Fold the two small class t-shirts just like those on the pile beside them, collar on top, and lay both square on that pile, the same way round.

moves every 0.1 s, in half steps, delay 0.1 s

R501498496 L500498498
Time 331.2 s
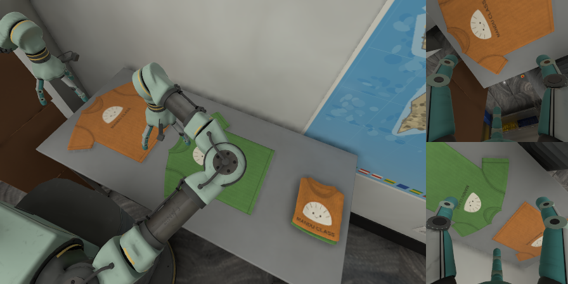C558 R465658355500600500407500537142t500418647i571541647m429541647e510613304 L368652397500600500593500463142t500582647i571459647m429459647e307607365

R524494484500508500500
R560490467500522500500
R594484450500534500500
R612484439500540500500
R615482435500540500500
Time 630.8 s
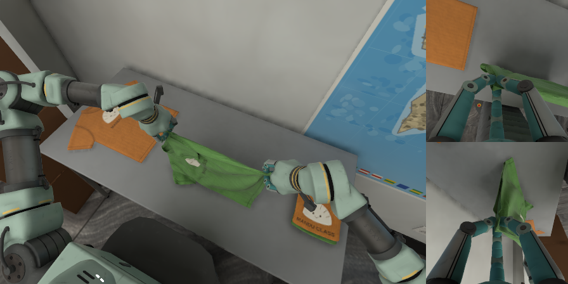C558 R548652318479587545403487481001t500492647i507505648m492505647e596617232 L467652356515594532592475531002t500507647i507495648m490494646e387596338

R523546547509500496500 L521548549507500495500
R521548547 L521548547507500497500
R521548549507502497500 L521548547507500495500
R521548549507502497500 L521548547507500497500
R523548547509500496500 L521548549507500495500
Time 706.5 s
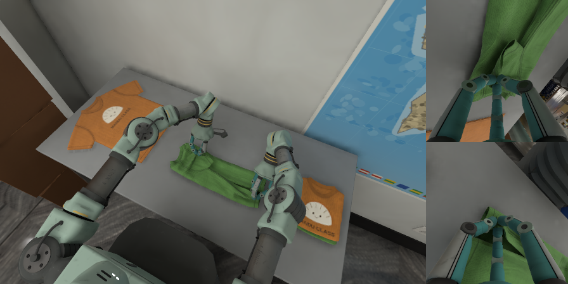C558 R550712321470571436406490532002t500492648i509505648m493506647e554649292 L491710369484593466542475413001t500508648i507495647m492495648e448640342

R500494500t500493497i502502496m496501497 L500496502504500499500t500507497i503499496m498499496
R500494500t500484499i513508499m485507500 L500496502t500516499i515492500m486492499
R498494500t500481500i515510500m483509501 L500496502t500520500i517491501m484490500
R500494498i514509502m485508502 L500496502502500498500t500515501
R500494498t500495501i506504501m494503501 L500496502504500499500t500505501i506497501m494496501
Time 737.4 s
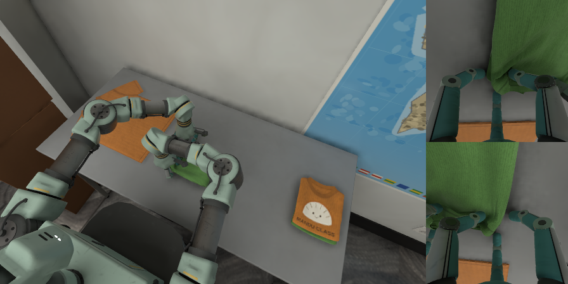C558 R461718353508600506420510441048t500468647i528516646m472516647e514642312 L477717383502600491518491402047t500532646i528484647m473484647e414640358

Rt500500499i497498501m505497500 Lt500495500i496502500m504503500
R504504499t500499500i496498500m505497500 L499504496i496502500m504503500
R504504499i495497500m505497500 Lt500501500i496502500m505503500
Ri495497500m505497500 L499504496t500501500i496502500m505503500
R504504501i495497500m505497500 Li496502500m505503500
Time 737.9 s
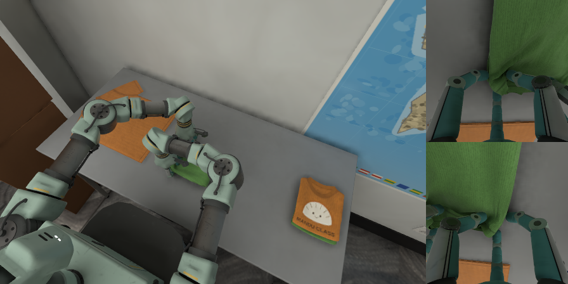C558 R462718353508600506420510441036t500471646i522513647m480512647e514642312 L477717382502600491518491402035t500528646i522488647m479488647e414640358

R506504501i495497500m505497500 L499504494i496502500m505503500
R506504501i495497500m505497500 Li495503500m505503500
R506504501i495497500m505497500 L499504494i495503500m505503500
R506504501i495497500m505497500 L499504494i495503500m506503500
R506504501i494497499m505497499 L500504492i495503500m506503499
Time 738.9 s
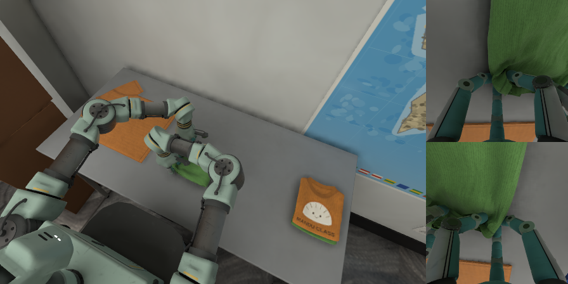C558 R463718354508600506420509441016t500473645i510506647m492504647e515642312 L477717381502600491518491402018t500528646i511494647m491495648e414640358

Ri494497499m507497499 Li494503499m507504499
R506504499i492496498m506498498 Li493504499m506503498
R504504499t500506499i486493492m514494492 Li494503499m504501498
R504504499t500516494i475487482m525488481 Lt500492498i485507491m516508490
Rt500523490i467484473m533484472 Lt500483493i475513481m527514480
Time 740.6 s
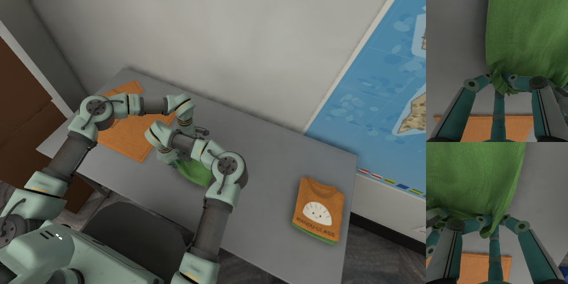C558 R465710354507600505420509441007t500481643i508499647m493497647e516637311 L479710379501600492518492402006t500519643i508501647m494503647e414635358

R524438484 L526438485
R524438484 L526440485
R521442486 L523442486
R515458489 L515458489
hold
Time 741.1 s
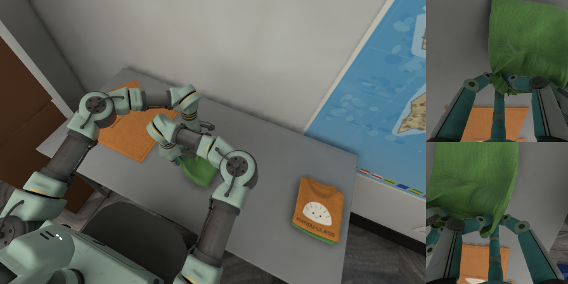C558 R470697352507600505420509441007t500481643i508499647m493497647e521629307 L484698377501600492518492402006t500519643i508501647m494503647e418628355

hold
hold
R500498498
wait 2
R512478490500498498500 L510478492500498500500
R524458482500494498500 L519458487500494500500
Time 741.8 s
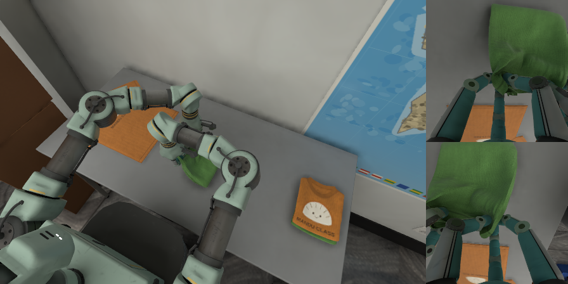C558 R471696351507600505420509441007t500481643i508499647m493497647e522627306 L485696376501600492518492402006t500519643i508501647m494503647e419627355

R536444475 L530442482500492500500
R540442471502492500500 L533442478500492500500
R540446471500494500500 L533446476500494500500
R540446475500492500500 L533446476500494500500
R540446475500492500500 L533446478500494500500
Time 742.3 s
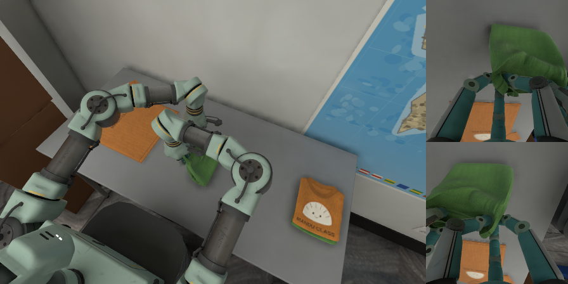C558 R477686347507600506422510438007t500481643i508499647m493497647e528620301 L490687373502600492522491403006t500519643i508501647m494503647e424622351

R540446475500492500500 L533446478500492500500
R538446473500492500500 L531446478500492500500
R536448475500492500500 L529448477500490500500
R531452478498484500500 L514454482500484498500
R522460480498476500500 L496460487500474498500
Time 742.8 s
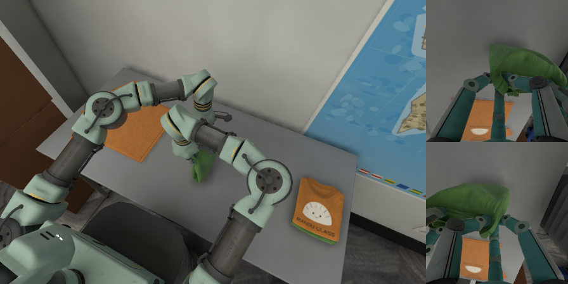C558 R486676342507600507426510433007t500481643i508499647m493497647e536613293 L498676369502600492528491404006t500519643i508501647m494503647e432617345

R516466483498468498500 L484466491500468500500
R513468484500466498500 L477468493500466500500
R514468482500464498500 L477468491500464500500
R516468483500464500500 L478468489500464500500
R515470485500464500500 L478468487500464500500
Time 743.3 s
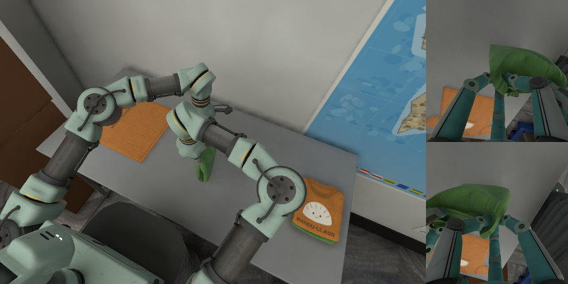C558 R490668339506600508442510419007t500481643i508499647m493497647e539608287 L496669368504600492547491412006t500519643i508501647m494503647e428612345

R515468487500464500500 L478470487500466500500
R515468489500464500500 L478470487500466500500
R515470489500466500500 L478470487500464500500
R510476490500466500500 L474476487500464500500
R508484491500466500500 L470484486500464500500
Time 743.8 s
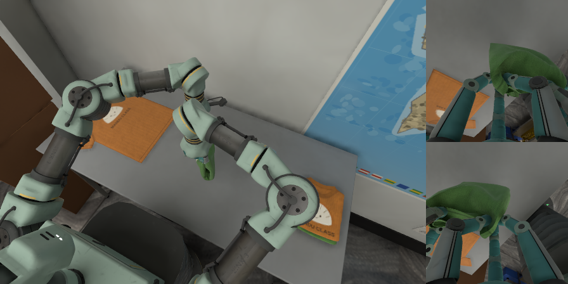C558 R494662336503600509465509407007t500481643i508499647m493497647e542605282 L492662365506600494568492428006t500519643i509501647m494503647e422607345

R503490495500464500500 L466490485500464500500
R503494496500464500500 L466494487500464500500i468513475
R501494496500464500500 L466494487500466500500
R501494496500466500500 L466492485500466500500
R500492498500466500500 L469492483500466500500
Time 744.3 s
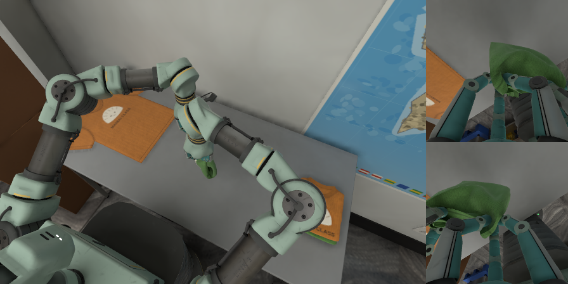C558 R495660335501600509490509401007t500481643i507499647m493497647e544604280 L486660363507600496585492448006t500519643i509501647m494503647e413604347

R500492500500464500500 L469492482500464500500
R502492500500464498500 L469494482498464500500
R500494500500464498500 L469494482498464500500
R500494500500466500500 L469492480500466500500
R498494502500466500500 L469492480500466500500
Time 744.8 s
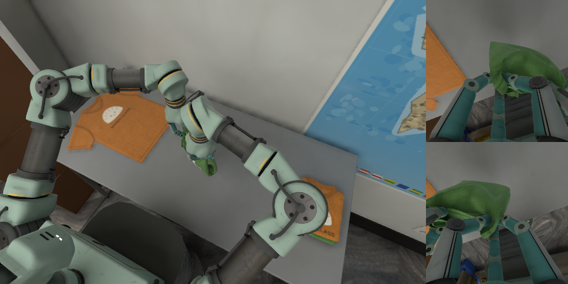C558 R496659335499600509516509402007t500481643i507499647m493497647e545604279 L479659360508600497595491472006t500519643i508501647m494503647e405602348

R499492504500466500500 L470492478500464500500
R497492504500464500500 L472494478500464500500
R497492505500464500500 L472494478500464500500
R497494505500464500500 L474494476500466500500
R497494505500464500500 L474492476500466500500
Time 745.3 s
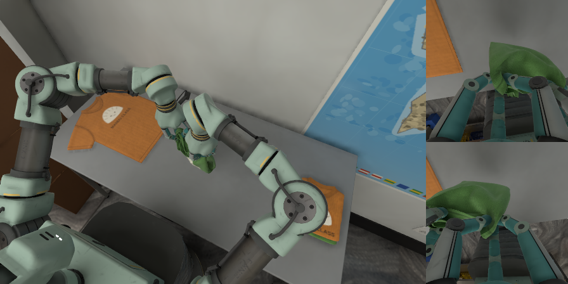C558 R495658336496600508541509409007t500481643i507499647m493497647e544604279 L474658356509600500600491497006t500519643i508501647m494503647e398600348

R495494505500466500500 L476492475500466500500
R493492505502466500500 L476492475500464500500
R493492505502468500500 L478494477500466500500
R495494503502476500500 L483494482500476500500
hold
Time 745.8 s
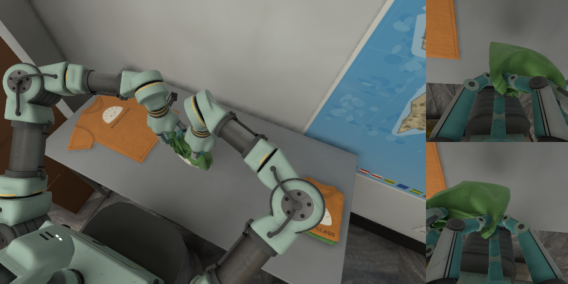C558 R495657338494600507562509422007t500481643i507498647m493497647e543604280 L469657351509600502597491523006t500519643i508501647m495503647e393598348

hold
hold
hold
hold
hold
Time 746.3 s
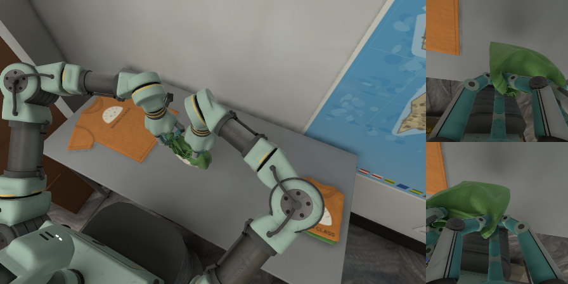C558 R494657338494600507566510426007t500481643i507498647m493497647e543604280 L468657350508600502596491527006t500519643i508501647m495503647e392598348

hold
hold
hold
B500498500
B500493500
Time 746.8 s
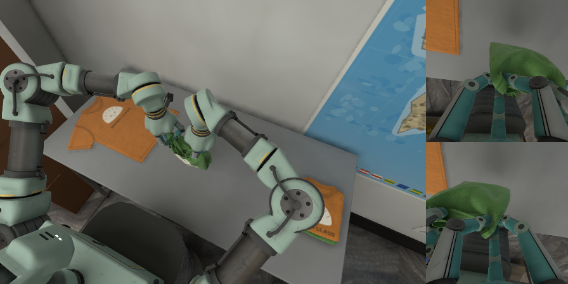C558 R494657338494600507566510426007t500481643i507498647m493497647e543604280 L468657350508600502596491527006t500519643i508501647m495503647e392598348

B500485500
R503498496500498500500 B500475500
B500466500
B499458500
B499451500
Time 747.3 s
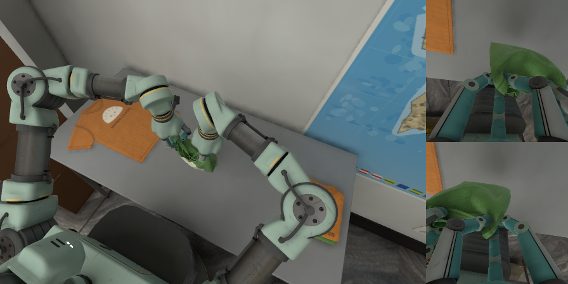C558 R502657335494600507567509426007t500481643i507498647m493497647e551604277 L475657346509600502596491527006t500519643i508501647m495503647e401598344

B499444500
B500438500
B499434500
B499429500
B499426500
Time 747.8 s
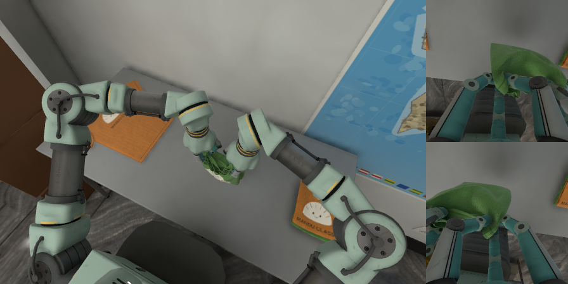C558 R527657323494600507567509426007t500481643i507498647m493497647e576604264 L501657334508600502596491527006t500519643i508501647m495503647e426598331

B500423500
B499423500
B499423500
B499424500
B499425500
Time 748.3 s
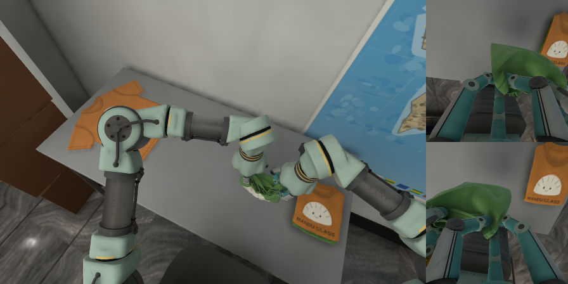C558 R562657306494600507567509426007t500481643i507498647m493497647e610604248 L535657317508600502596492527006t500519643i508501647m495503647e460598315

B499428500
B499432500
B499438500
B499443500
B500450500
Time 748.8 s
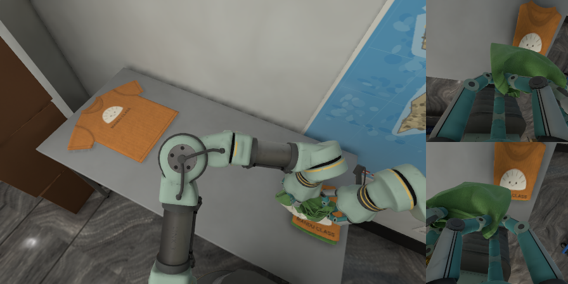C558 R594657290494600507567510426007t500481643i507498647m493497647e642604233 L567657302508600503596492527006t500519643i508501647m495503647e491598300

L494498501 B500457500
B500465500
B500473500
B500482500
B500491500
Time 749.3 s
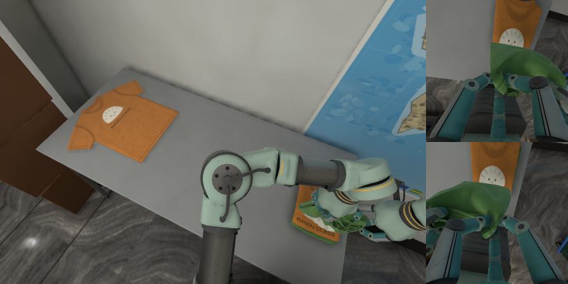C558 R612657282494600507567510426007t500481643i507498647m493497647e660604224 L585657293508600503596492527006t500519643i508501647m495503647e509598291

hold
hold
hold
hold
hold
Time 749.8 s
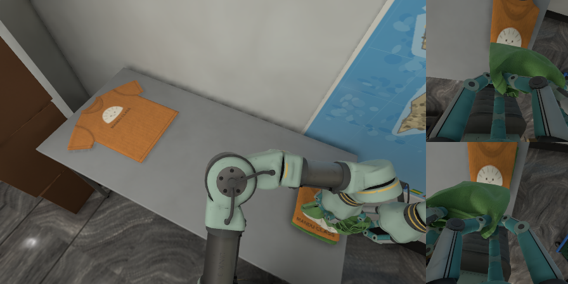C558 R613657281494600507567509426007t500481643i507498647m493497647e662604223 L587657293508600502596491527006t500519643i508501647m495503647e512598290

hold
hold
hold
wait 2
R499508496489500504500 L499506496489500504500
R498518491480502510500 L497516493480500508500
